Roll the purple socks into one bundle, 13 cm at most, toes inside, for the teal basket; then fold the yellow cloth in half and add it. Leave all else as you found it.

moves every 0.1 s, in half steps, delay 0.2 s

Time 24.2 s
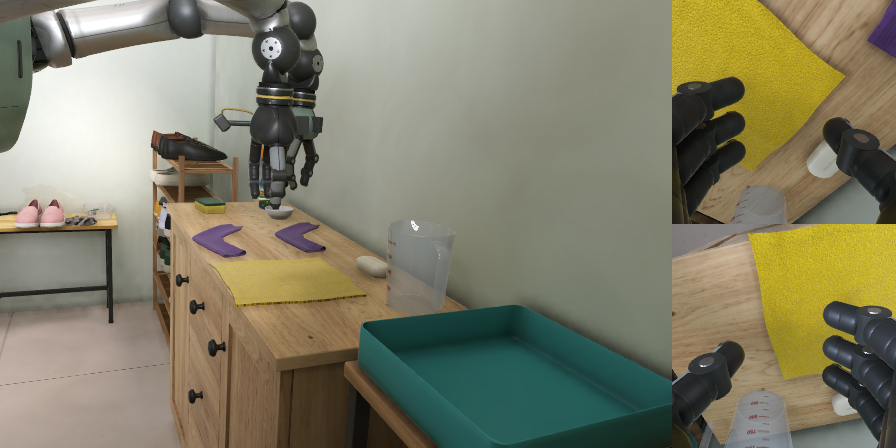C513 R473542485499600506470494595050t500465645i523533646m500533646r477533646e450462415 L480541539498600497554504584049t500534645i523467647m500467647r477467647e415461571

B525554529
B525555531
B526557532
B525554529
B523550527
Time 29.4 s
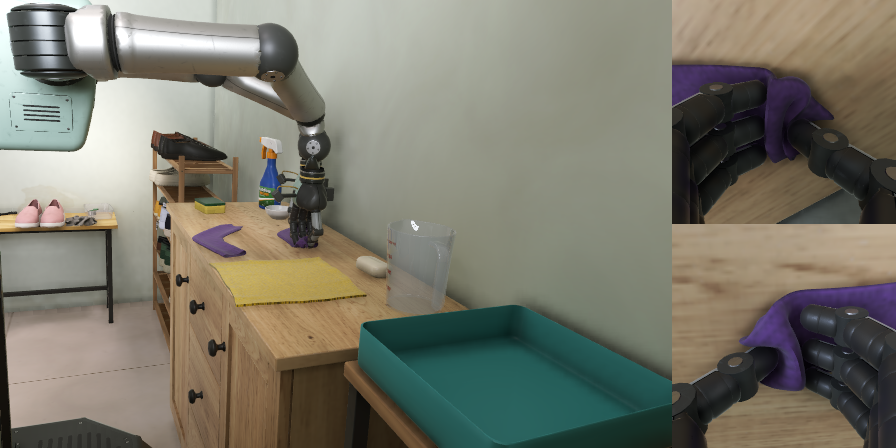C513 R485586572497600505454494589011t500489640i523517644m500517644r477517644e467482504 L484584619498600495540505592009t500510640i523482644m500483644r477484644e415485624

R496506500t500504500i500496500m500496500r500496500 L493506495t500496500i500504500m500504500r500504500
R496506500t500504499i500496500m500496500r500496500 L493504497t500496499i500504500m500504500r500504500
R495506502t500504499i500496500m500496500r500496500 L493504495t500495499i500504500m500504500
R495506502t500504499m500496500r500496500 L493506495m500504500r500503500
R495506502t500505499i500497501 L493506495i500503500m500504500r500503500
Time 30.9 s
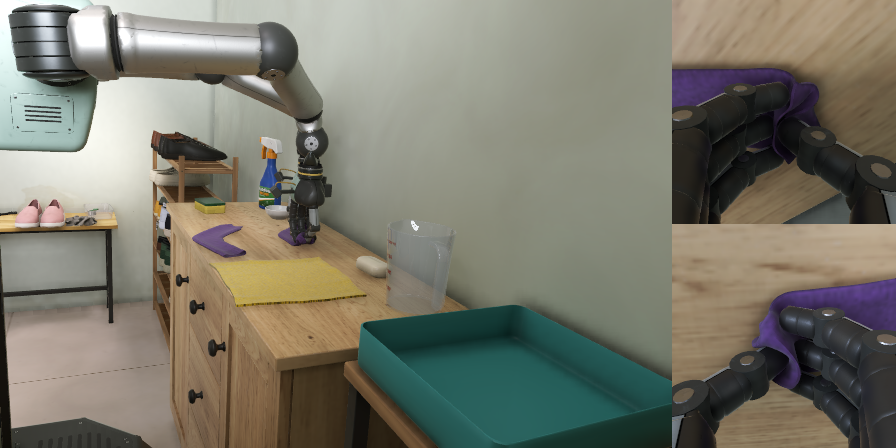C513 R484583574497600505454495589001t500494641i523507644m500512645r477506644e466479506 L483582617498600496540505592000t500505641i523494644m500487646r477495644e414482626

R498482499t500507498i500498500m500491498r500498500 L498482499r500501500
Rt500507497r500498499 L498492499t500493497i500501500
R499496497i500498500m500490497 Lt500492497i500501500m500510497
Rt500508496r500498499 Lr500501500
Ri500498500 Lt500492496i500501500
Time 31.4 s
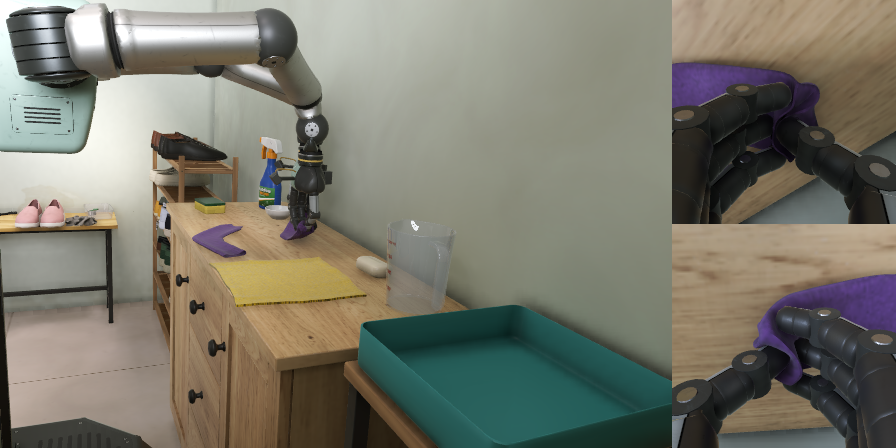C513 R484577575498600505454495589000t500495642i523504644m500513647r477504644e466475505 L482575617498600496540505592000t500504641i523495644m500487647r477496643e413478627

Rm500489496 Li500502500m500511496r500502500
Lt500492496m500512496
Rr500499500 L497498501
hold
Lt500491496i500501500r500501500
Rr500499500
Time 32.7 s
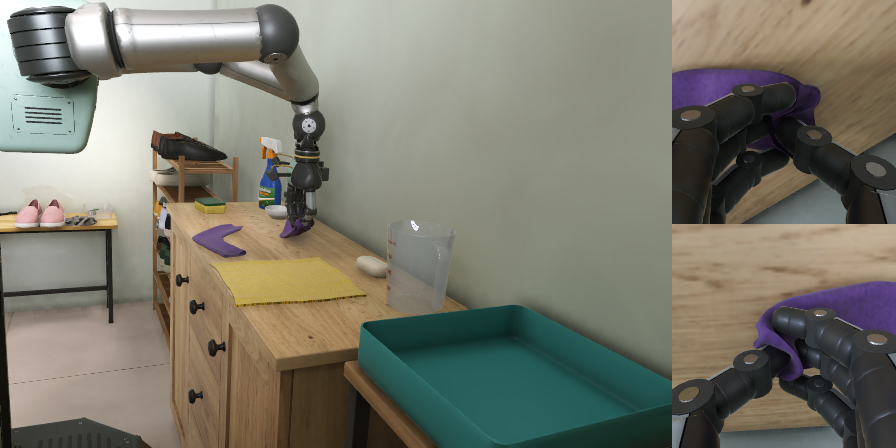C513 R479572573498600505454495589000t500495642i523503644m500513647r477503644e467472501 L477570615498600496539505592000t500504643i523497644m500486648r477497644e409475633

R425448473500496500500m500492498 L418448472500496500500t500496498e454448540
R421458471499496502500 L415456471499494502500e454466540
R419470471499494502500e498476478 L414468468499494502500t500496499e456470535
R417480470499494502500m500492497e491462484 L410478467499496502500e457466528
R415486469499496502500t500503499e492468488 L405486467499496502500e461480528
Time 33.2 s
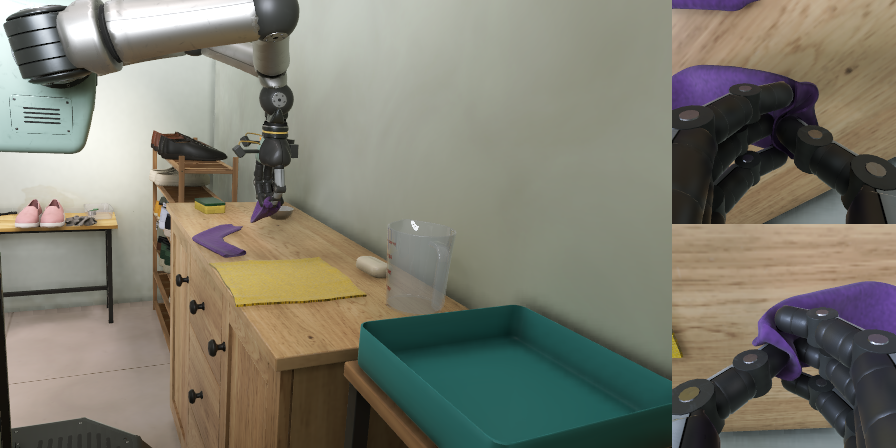C513 R459560565498600505450495586000t500494643i523504645m500512648r477504645e467464492 L456558608499600496535504594000t500504643i523496645m500487648r477497645e395463645

R412494468499496502500e497484492 L404492467499494502500e462494530
R414500468499494502500 L408500466499494502500e468500526
R415508469499494502500 L410506467499494502500e472502523
R419514471500496500500 L412512468
R430522477500496500500 L425520471499496502500
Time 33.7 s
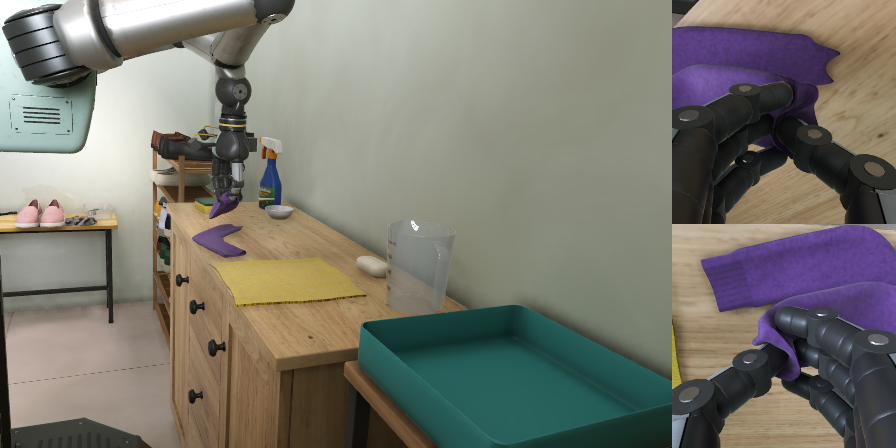C513 R436559556498600504446495584000t500494643i523504645m500512648r477504645e466459490 L430557599499600496530504595000t500504643i523496645m500487648r477497645e384460653

R445530483 L442532477
R465538491499498502500 L465538484
R486544499 L484542492
R502542501 L500540496
R515536500 L513538499
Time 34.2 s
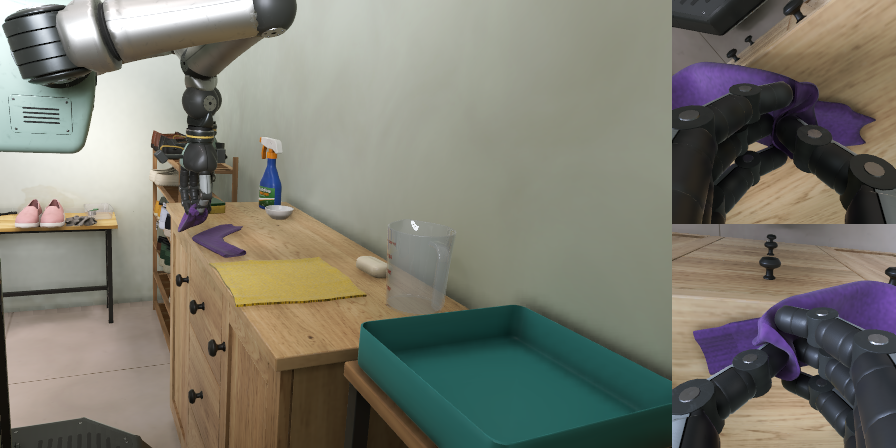C513 R424566552497600504444495583000t500494643i523504645m500512648r477504645e466464495 L418565594499600495528505596000t500504643i523496645m500487648r477497645e384464655

R526528499 L525530501
R532524500e504510489 L531524503
R535522499e506516485 L533522504
R534520500e510528480 L532520506
R530520499 L530518505
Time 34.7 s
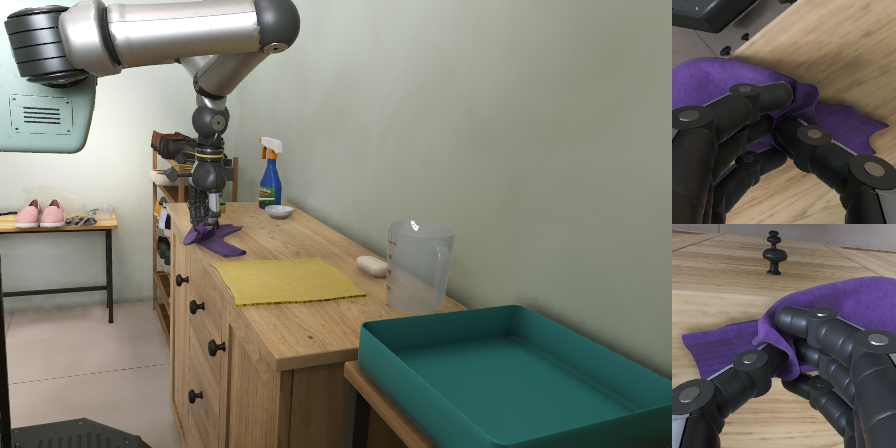C513 R430575553497600504444495583000t500494643i523504645m500512648r477504645e468470495 L423574594498600495528505596000t500504643i523496645m500487648r477497645e388470653

R527516498 L526514504
R520510499501500498500 L518510503
R511504500 L509504499
L503500499
hold
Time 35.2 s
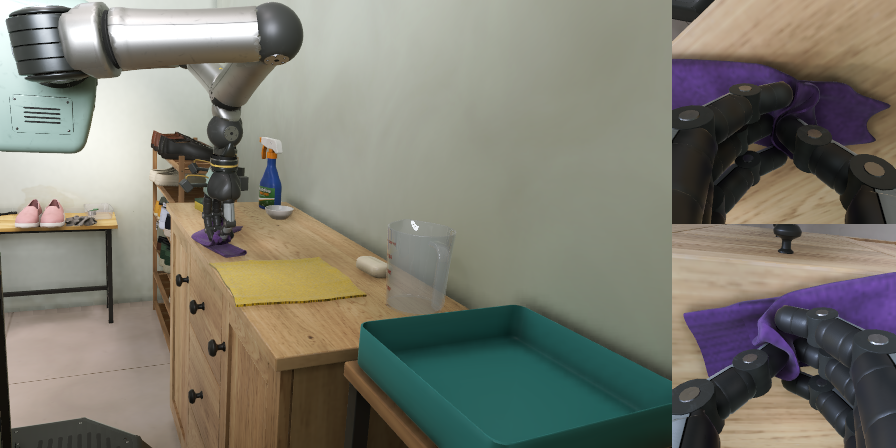C513 R438580553497600504444495582000t500494643i523504645m500512648r477504645e469475492 L431578596498600495528505596000t500504643i523496645m500487648r477497645e392473651

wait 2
R501498498 L499498497501498498500
R502498494t500501500i500501501m500493498r500501501 L499496497503498497500
R503500493t500496501i500505501m500497498r500505501 L498494495505500498500
R504500491t500495502m500498499r500505502 L498494493504500500500
R504498491t500491501i500508501m500502499r500508501 L498494493504498500500
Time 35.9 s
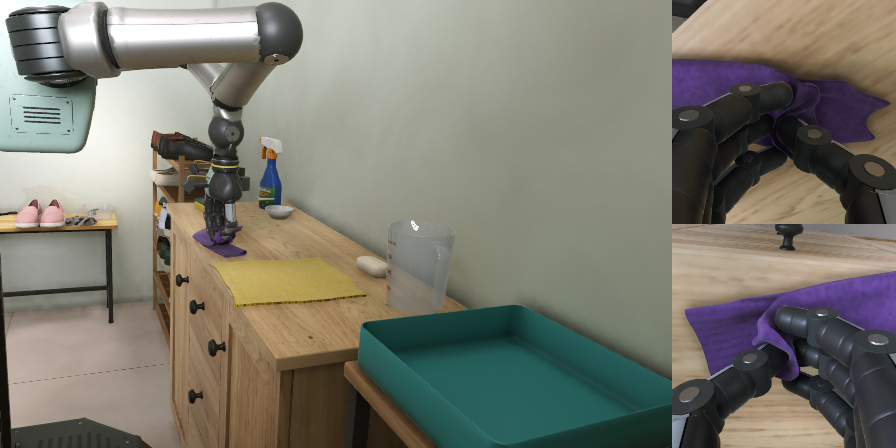C513 R438580553497600504444495583000t500494643i523504645m500512648r477504645e469475491 L431578596499600496527504596000t500504643i523496645m500487648r477497645e392473651

R504498491t500494501i500503501m500500499r500503501 L496494494507498498500
R503498493t500494501i500505501m500503500r500505501 L495494496507500498500
R503498493t500498500i500502500m500501500r500502500 L496494494505500498500
R504494491t500496500i500505500m500505500r500505500 L497492490507498498500
R505488487t500493500i500507500m500507500r500507500 L496490488510496497500
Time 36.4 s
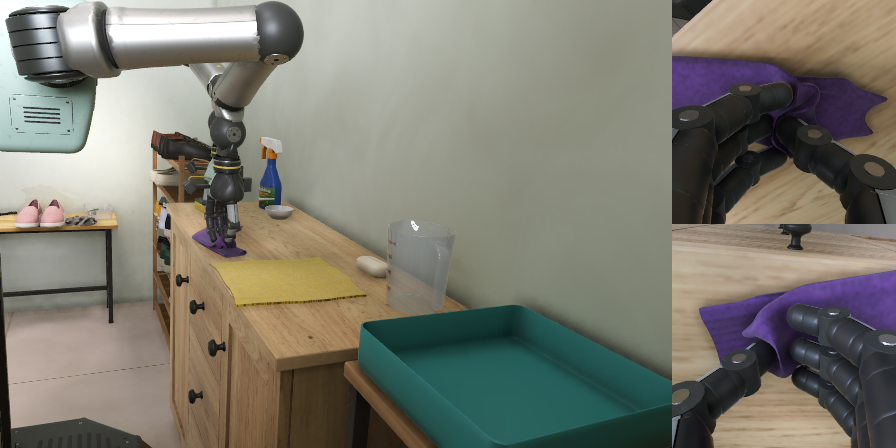C513 R440580551497600504444495583008t500486645i523511647m500512646r477512647e470475489 L430577595500600502527498596000t500504643i523496645m500487648r477497645e395472648

R507474481t500490500i500510500m500510500r500510500 L492484476515494495500e533478459
R511460472t500499500i500501500m500501500r500501500 L489482463519492495500e548460433
R519454452t500498500i500502500m500501500r500501500 L488488459521492495500e554458416
R524458432t500497500i500503500m500503500r500503500 L491496462519492497500e548462411
R529462421t500492500i500508500m500508500r500508500 L492502465519492497500e545478412
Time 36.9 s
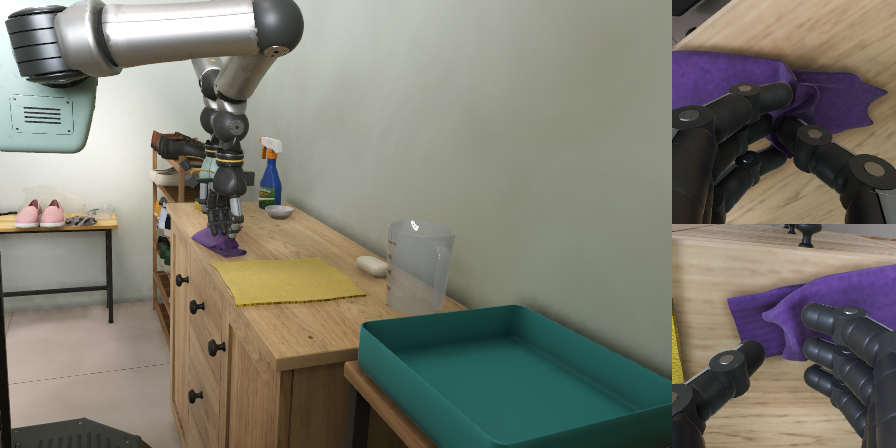C513 R442575547498600504444495583024t500478645i523520647m500520647r477520647e470471482 L429574590503599513522486597000t500504643i523496645m500487648r477497645e403466638

R530464417t500489500i500510500m500511500r500511500 L493506467519492497500e541488413
R533468416i500508500 L494510472516496498500e533494421
R531474415 L494512478513498499500e525496424
R529478419 L494512483511498498500e519498434
R527480427 L494512483510500497500e516500444
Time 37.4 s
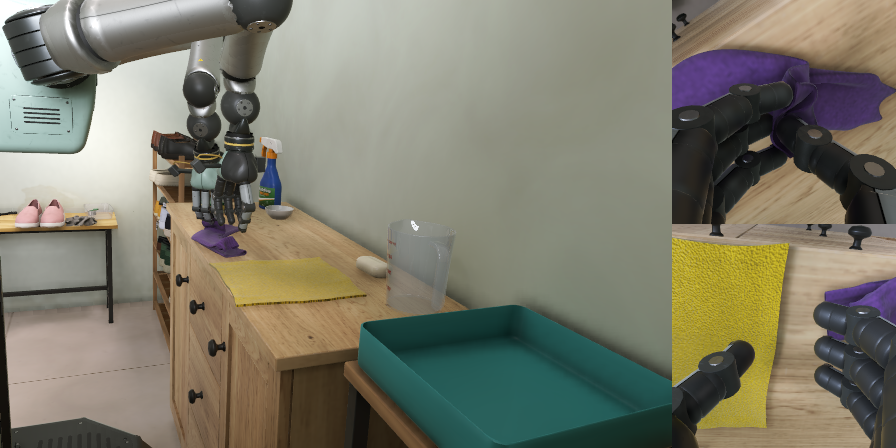C513 R452564524498600505444494582042t500469645i523529647m500529647r477529647e464465450 L428575580505595532515468593000t500504644i523496645m500487648r477497645e416460611

R518486449 L495508485503500499500t500499499i500499501m500508498r500498501e508502469
R510492474 L497504490497500501500t500503500i500497501m500506498r500496501e502502494
R503496493 L496500494493500502500t500509501i500493501m500501498r500492501
L496498494489500500500t500505501i500497501m500504498r500496501
L495498492489500500500t500508501i500495501m500499499r500495501
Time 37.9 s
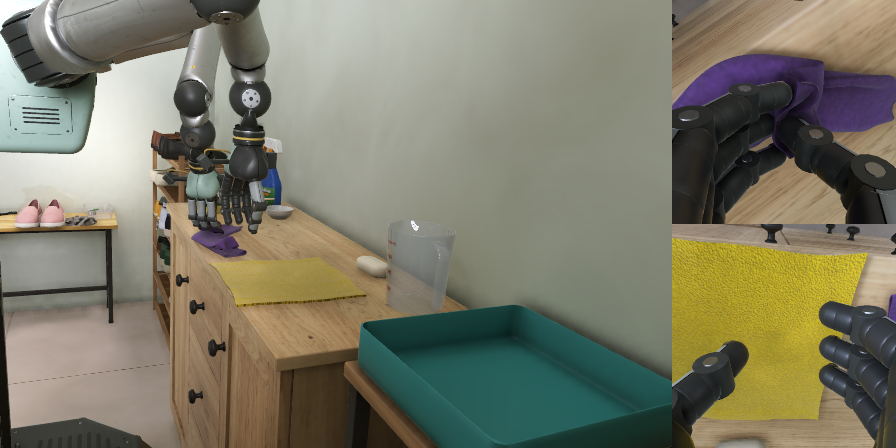C513 R458560509497600505444494582045t500468645i523530647m500530647r477530647e459466437 L427578576505593535515464592000t500507644i523494646m500488648r477494646e418460604

L495498490489500500500t500504501m500499500
L496498488490500503500t500506500i500494500m500495500r500494500
L497498490490500503500t500501500i500498500m500498500r500498500
L497498492489500500500t500504500i500496500m500495500r500496500
L495498492489500500500t500502500i500498500m500498500r500498500
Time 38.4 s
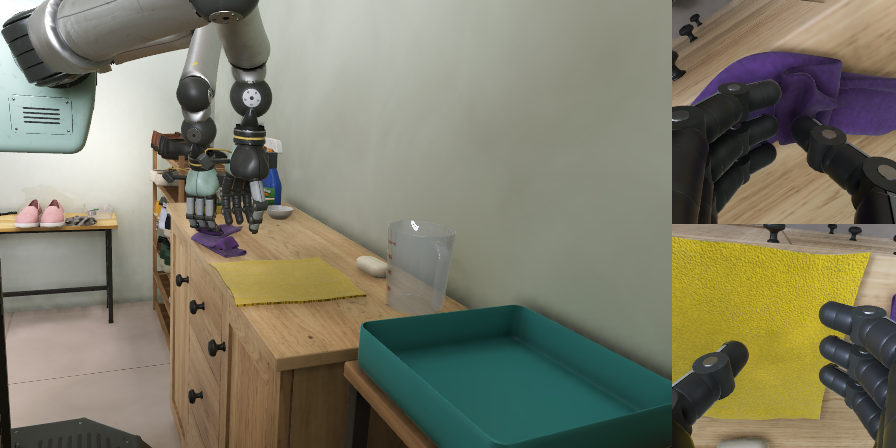C513 R458560509498600505444495582045t500468645i523530647m500530647r477530647e459466437 L427577573504596526515473595010t500515645i523487646m500487646r477487646e416460610

L495496492489500502500t500505500i500495500m500495500r500495500
L497494492490500503500t500501500i500498500m500499500r500498500
L498482495490500503500t500504500i500496500m500496500r500496500
L499468502489500502500t500502500i500498500m500498500r500498500
L501456524487502501500t500505500i500495500m500495500r500495500
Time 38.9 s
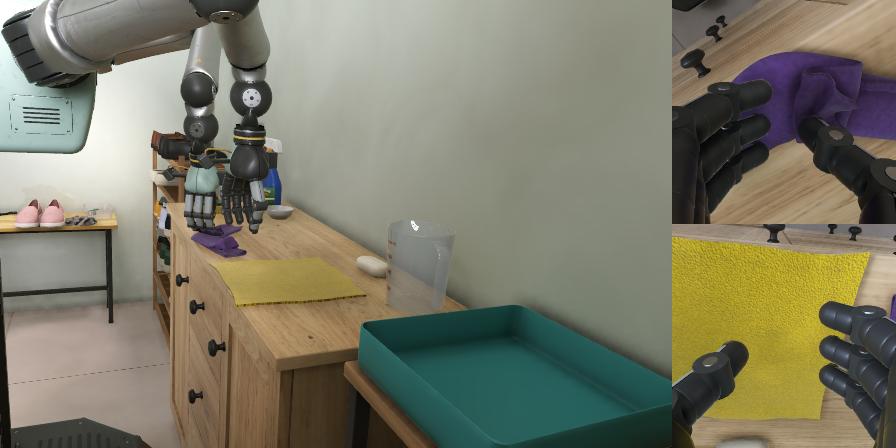C513 R458560510498600505444495582045t500468645i523530647m500530647r477530647e459466437 L426577571503599517515483597017t500518645i523483646m500483646r477483647e414460616

L503452548487504501500t500507500i500493500m500493500r500493500
L506466578487508501500t500510500i500490500m500490500r500490500
L511484599486512503500t500511500i500490500m500490500r500490500e424492597
L513500610485512505500
L513510604488512504500m500496500
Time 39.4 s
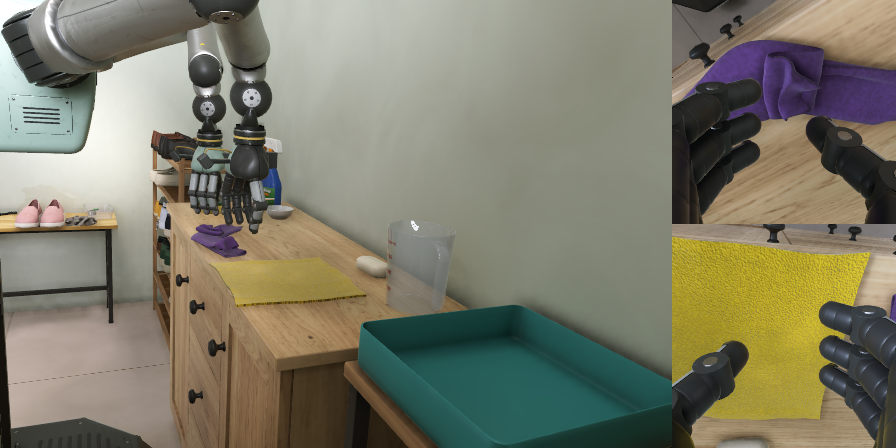C513 R458560510498600505444495582045t500468645i523530647m500530647r477530647e459466437 L428567583501600505520495598034t500526645i523474647m500474646r477474647e398454638

L509512576491510501500m500498500
L503508546496506500500
L500504522
L499500504500500500500
hold
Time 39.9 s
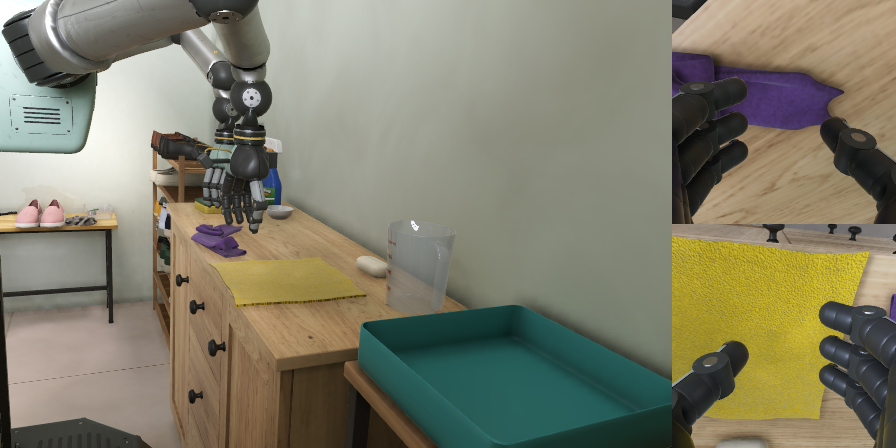C513 R458560510498600504444495583045t500468645i523530647m500530647r477530647e459466437 L430569604499600495528505596046t500533645i523469647m500469646r477469647e385458651

hold
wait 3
R499498502
hold
hold
hold
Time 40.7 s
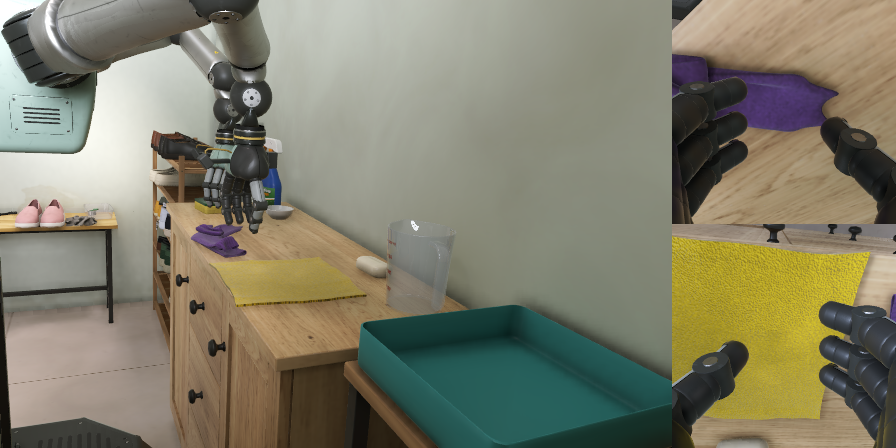C513 R458560510498600504444495583045t500468645i523530647m500530647r477530647e459466437 L430569604499600495528505596047t500533645i523469647m500469646r477469647e385458651

L504518495
L509538493
R498498499 L510552491
L509552493e524550499
L503548497e516550504
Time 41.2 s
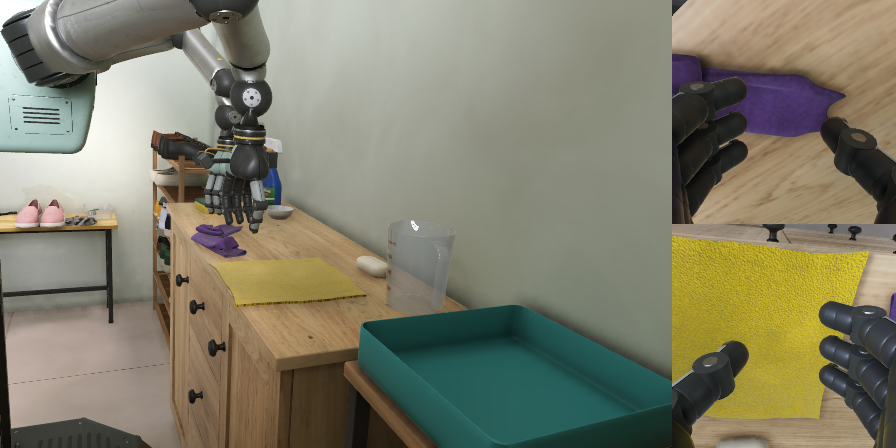C513 R458560510498600504444495583045t500468645i523530647m500530647r477530647e459466437 L432576602499600495528505596047t500533645i523469647m500469646r477469647e390463650

L500538500t500499500
L498522499i500501500m500501500r500501500
L497512497t500499500i500502500r500502500
L496512494t500498500i500501500r500501500
L496512494t500491498i500504499m500504499r500504499
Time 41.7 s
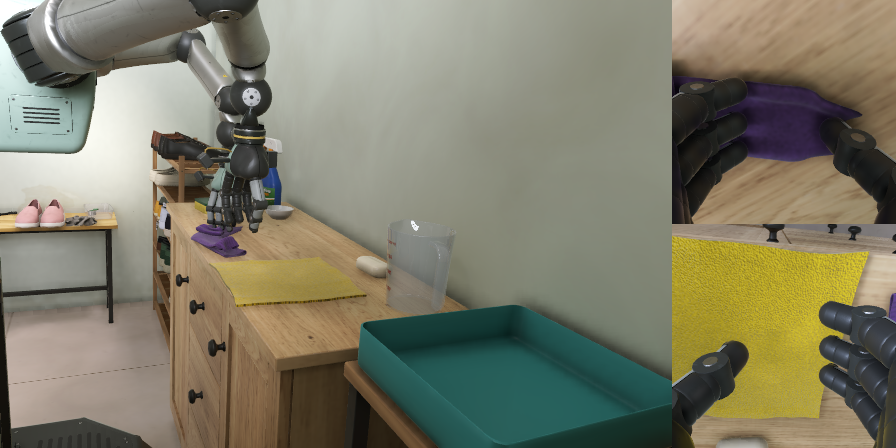C513 R458560510498600505444495582045t500468645i523530647m500530647r477530647e459466437 L433584602499600496528504596046t500532645i523469647m500469646r477469647e392470650

L494512493t500485497i500507499m500507499r500507499
L493510491t500483496i500508498m500508498r500508498
Lt500486497i500507499m500507499r500507499
L493506495t500490498i500507499m500507499r500507499
L494506498t500493499i500506500m500506500r500506500
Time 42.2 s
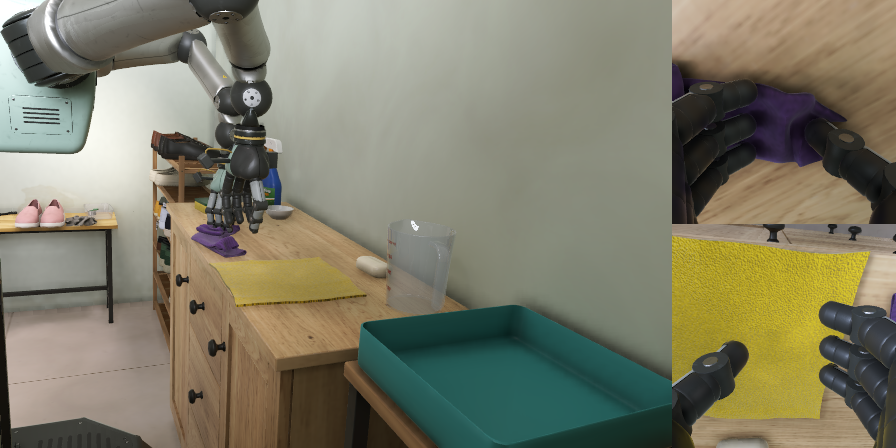C513 R458560510498600504444495583045t500468645i523530647m500530647r477530647e459466437 L433584600499600496528504596027t500520641i523476645m500476645r477476645e393470649

L494504498t500494500i500506500m500506500r500506500
L496504499t500495500i500505500m500505500r500505500
L496504499t500495500i500505500m500505500r500505500
L494504498t500495499i500505500m500505500r500505500
L494504498500500500500t500495499i500505500m500505500r500505500
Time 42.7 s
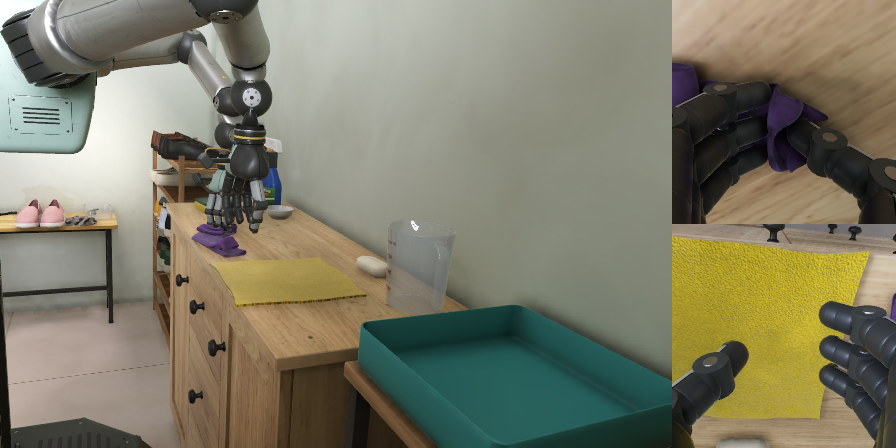C513 R458560510498600505444495583045t500468645i523530647m500530647r477530647e459466437 L432585599499600495528505596009t500511640i523484644m500484644r477484644e393471649

L494504498t500496499i500505500m500505500r500505500
L494504498t500496499r500504500
L494504498t500496499i500504500m500504500r500504500
L494504498t500495499m500504500
L494504498499500502500i500503500m500505500r500503500
